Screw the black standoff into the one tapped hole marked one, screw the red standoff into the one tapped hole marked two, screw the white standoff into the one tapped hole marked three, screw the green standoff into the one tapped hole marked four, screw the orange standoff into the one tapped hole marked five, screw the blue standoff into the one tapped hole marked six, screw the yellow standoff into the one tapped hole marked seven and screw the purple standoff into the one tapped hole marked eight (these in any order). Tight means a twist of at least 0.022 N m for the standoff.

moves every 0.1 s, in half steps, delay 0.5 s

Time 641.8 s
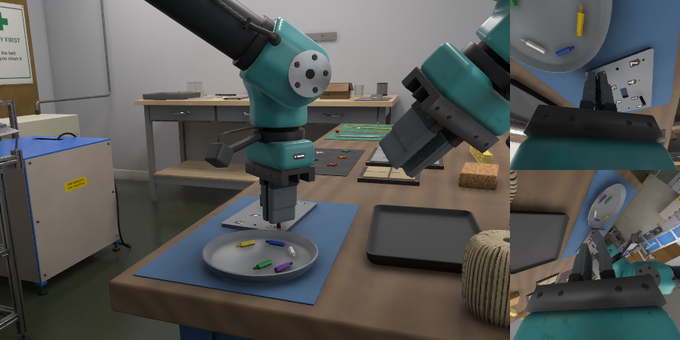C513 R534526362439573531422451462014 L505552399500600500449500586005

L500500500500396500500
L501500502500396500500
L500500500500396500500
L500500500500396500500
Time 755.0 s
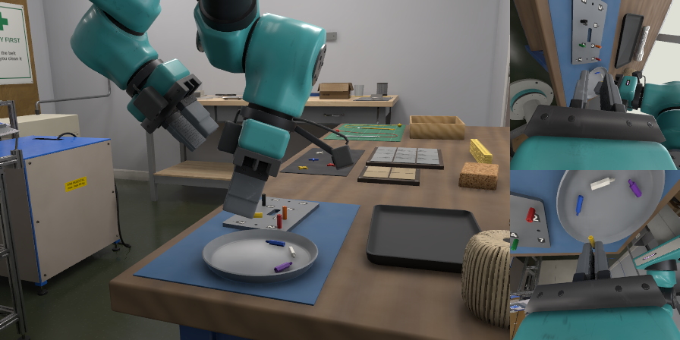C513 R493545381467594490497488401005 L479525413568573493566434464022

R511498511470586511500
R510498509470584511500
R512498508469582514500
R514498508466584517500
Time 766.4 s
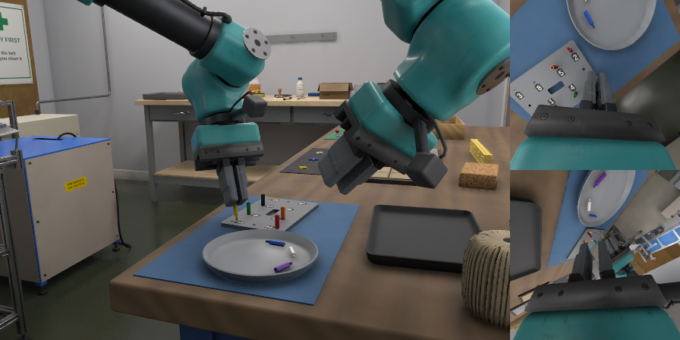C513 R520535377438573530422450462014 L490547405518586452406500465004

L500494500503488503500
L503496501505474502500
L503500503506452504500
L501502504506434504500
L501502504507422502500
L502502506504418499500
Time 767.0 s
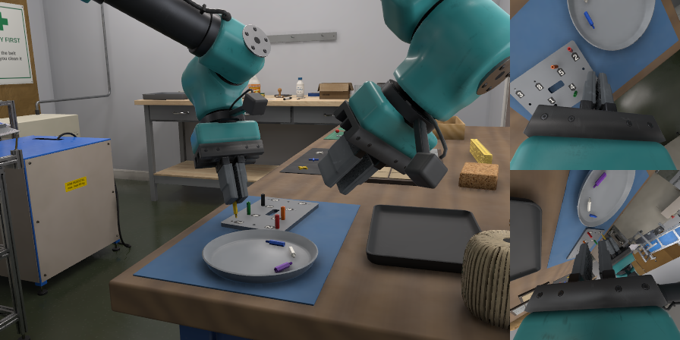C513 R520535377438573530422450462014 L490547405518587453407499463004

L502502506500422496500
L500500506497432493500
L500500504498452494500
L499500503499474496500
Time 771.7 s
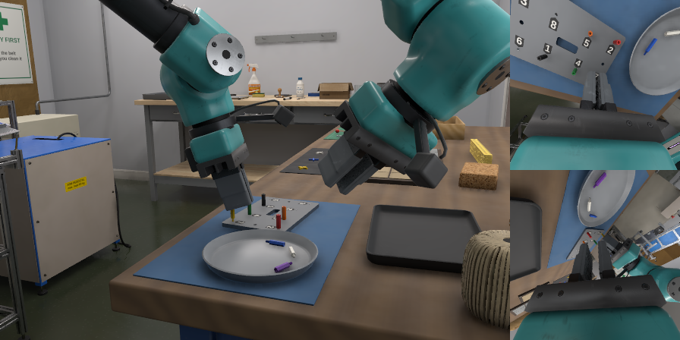C513 R520535377438573530422450462014 L491549407530595495483500401004

L492498501481560479500
L494500500483564485500
L496500500496558495500
L499502496513546506500
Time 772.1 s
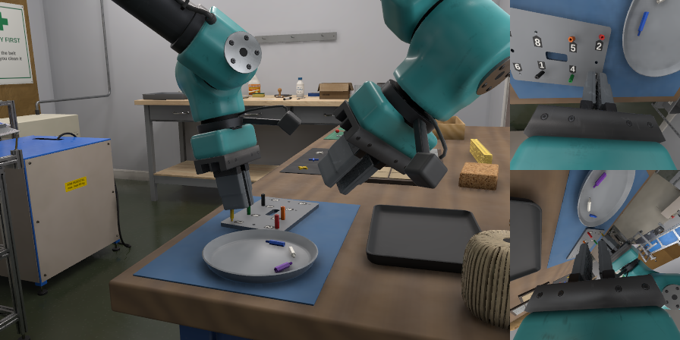C513 R520535377438573530422450462014 L491550405519597487446499416004

L500500496516528507500
L501494497508510503500
L500492500
hold
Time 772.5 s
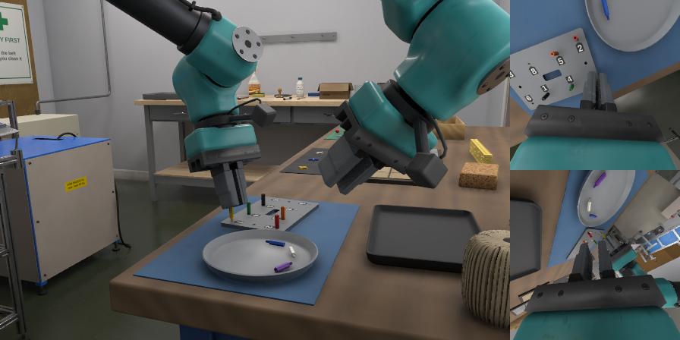C513 R520535377438573530422450462014 L489549405519592466414500449004

hold
hold
hold
L499504503
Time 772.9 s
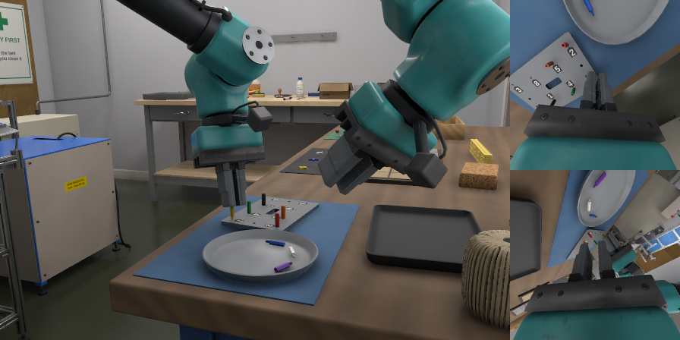C513 R520535377438573530422450462014 L489549405511595471406500465004

L499508503500500500510
L500506500500500500508
hold
hold
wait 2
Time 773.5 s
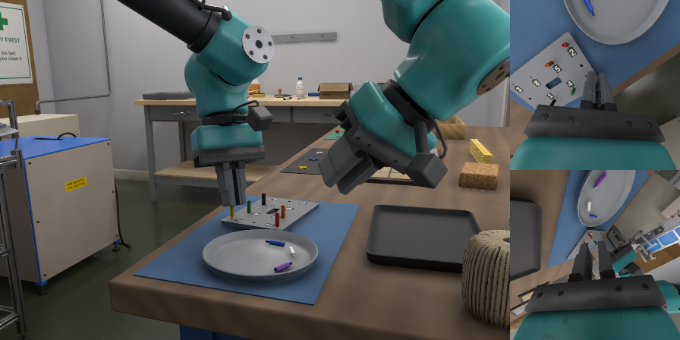C513 R520535377438573530422450462014 L489549405511595471407500464004

hold
hold
L500500500500498500500
L503500501500484500500
L503500503500464500500
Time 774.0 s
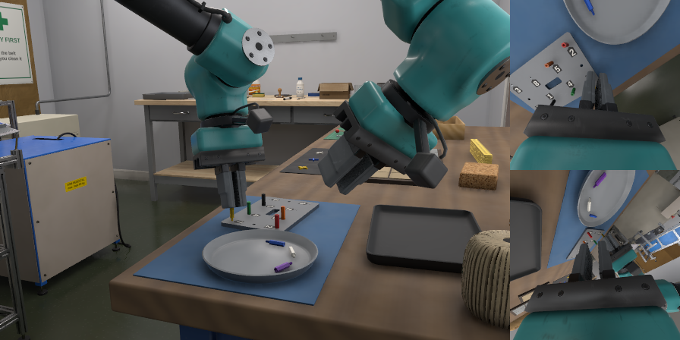C513 R520535377438573530422450462014 L489549405511595471407500464010

L503500503503438503500
L504500505506418504500
L503502507507418508500
L499504509509424512500
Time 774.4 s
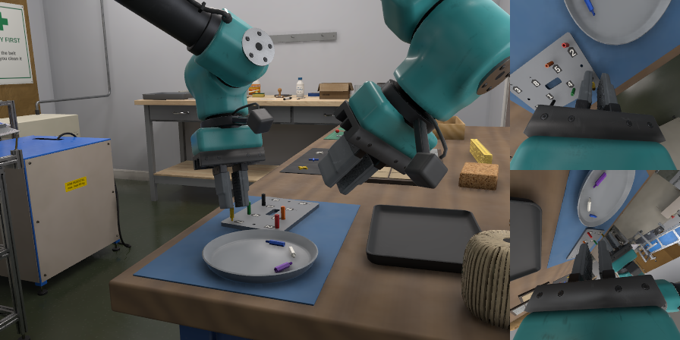C513 R520535377438573530422450462014 L489549405511595472407500462012

L498504505508424514500
L497504503506424517500
L496504506505424518500
L495504504501422519500
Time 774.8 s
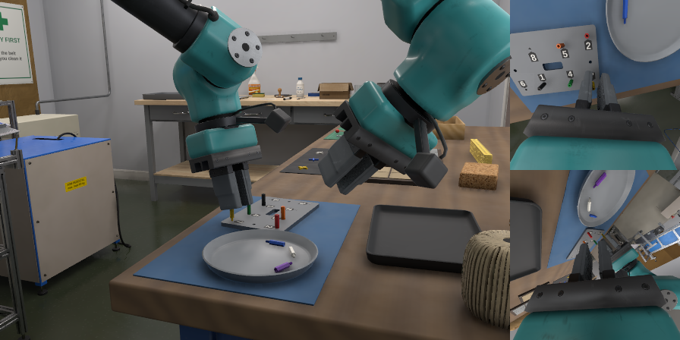C513 R520535377438573530422450462014 L490550406521596482437500423012

L494506502498416518500
L496504500498410516500
L496502500496406512500
L497502499496402506500
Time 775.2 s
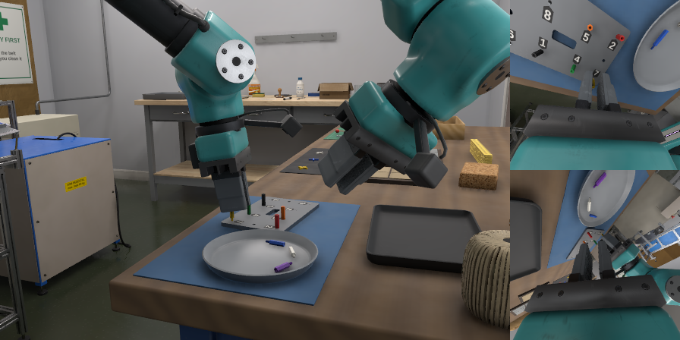C513 R520535377438573530422450462014 L490550407515599498489500401012

L500502500497400503500
L500500500498400501500
L500500500500404500500
L500500500502402499500
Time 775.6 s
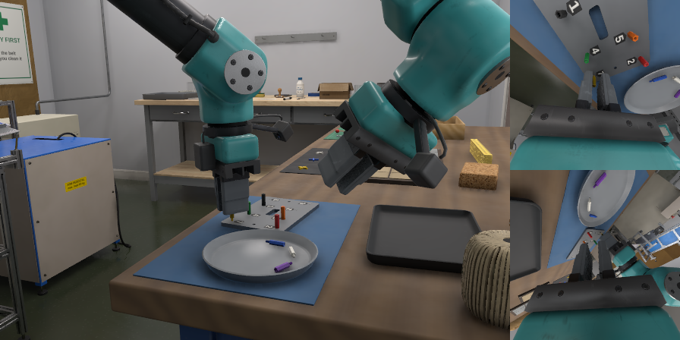C513 R520535377438573530422450462014 L488551408502600502552500414012

L500500500502400499500
L500500500500402500500
L500500500500404500500
L500500500500404500500
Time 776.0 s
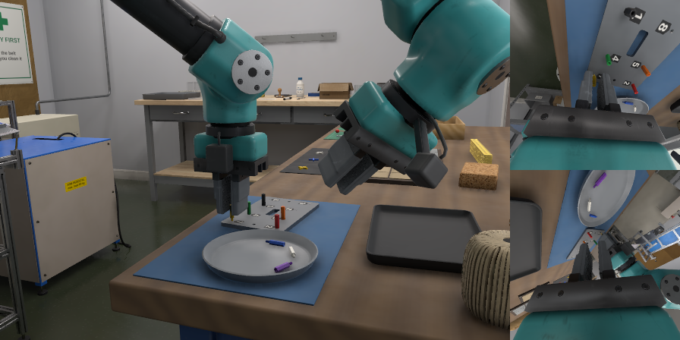C513 R520535377438573530422450462014 L488551407500600500596500472012

L500500500500402500500
L500500500500400500500
L500500500502400499500
L500500500502414499500
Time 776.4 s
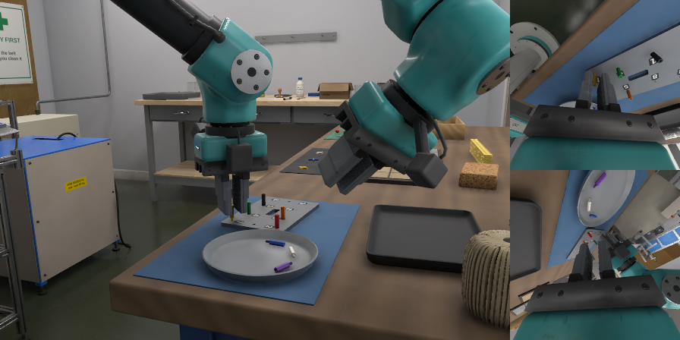C513 R520535377438573530422450462014 L488551408500600500589500545012

L500500500500436500500
L500500500500460500500
L500500500500484500500
hold
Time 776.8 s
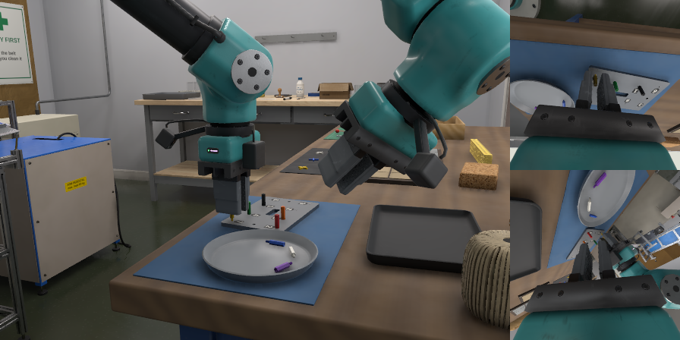C513 R520535377438573530422450462014 L488551408500600500534500594012

hold
hold
hold
L498500501
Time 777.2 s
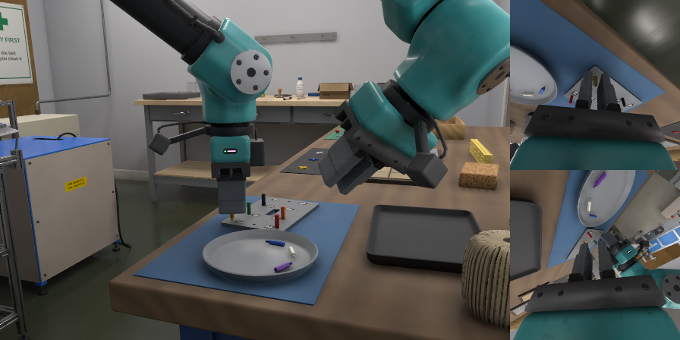C513 R520535377438573530422450462014 L488551408500600500493500600012

L498500501500504500496
L498500501500520500500
L500500500500540500497
L500500500500570500500
L500500500500594500497
L500500500498602501500
L500500500498604501500
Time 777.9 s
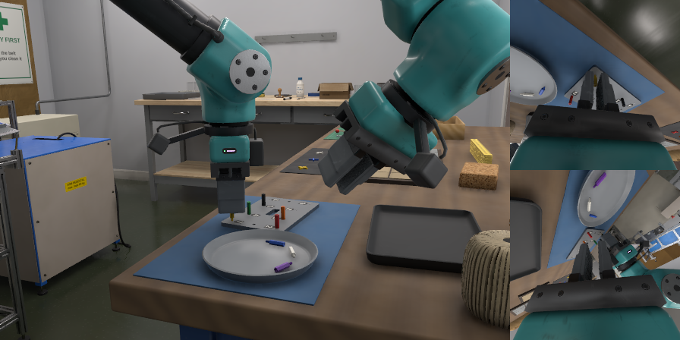C513 R520535377438573530422450462014 L488551408500600500496500600006

L500500500500604500504
L500500500500604500500
L500500500500606500500
L500500500500606500500
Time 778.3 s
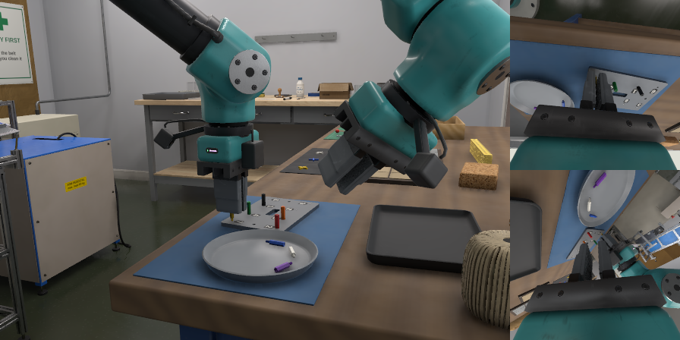C513 R520535377438573530422450462014 L488551408500600500551500586004

L500500500500606500500
L500500500498604501500
L500500500498606501500
L500500500500606500500
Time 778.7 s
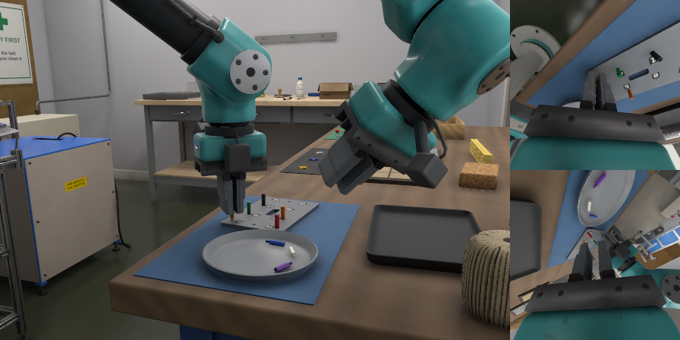C513 R520535377438573530422450462014 L488551408500600500597500524004

L500500500500604500500
L500500500500604500500
L500500500500604500500
L500500500500606500500
